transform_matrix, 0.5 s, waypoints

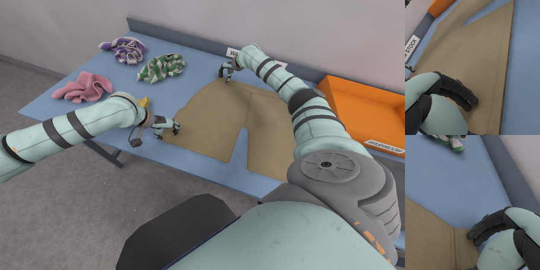R 647 -475 815, 0 0 -100, 100 -1 0, 44, tips 13 11 104, 18 68 105, 3 68 105. L 442 -86 816, 0 0 -100, 0 100 0, 44, tips 12 -12 104, 18 -68 105, 4 -68 105. Base. Head -29 49. Camera 170 -39 1276, 41 -31 -86, -47 -88 10
right matrix: 0.006 1.000 0.001 0.647 1.000 -0.006 0.002 -0.475 0.002 0.001 -1.000 0.815; gripper: 0.044; thumb: 0.013 0.011 0.104; index: 0.018 0.068 0.105; middle: 0.003 0.068 0.105
left matrix: -1.000 0.001 -0.005 0.442 0.001 1.000 -0.001 -0.086 0.005 -0.001 -1.000 0.816; gripper: 0.044; thumb: 0.012 -0.012 0.104; index: 0.018 -0.068 0.105; middle: 0.004 -0.068 0.105
base: 0.000 0.000 0.000
head: -0.497 0.849

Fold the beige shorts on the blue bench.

right matrix: 0.004 1.000 -0.001 0.647 1.000 -0.004 0.004 -0.475 0.004 -0.001 -1.000 0.813; middle: 0.003 0.067 0.105
left matrix: -1.000 0.010 0.001 0.443 0.010 1.000 -0.009 -0.087 -0.001 -0.009 -1.000 0.813; gripper: 0.043; thumb: 0.012 -0.011 0.104; index: 0.018 -0.067 0.105
